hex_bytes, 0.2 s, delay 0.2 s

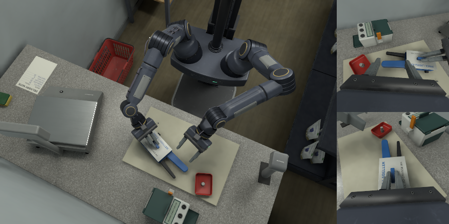R -101 1228 311, 47 70 -53, -75 0 -66, 11. L 40 1149 247, -53 69 -49, -68 0 74, 70. Base. Camera 1306, -3 93 36, 100 3 0

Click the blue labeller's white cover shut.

7B580583C800800800FED8008008008008008005E2800800800
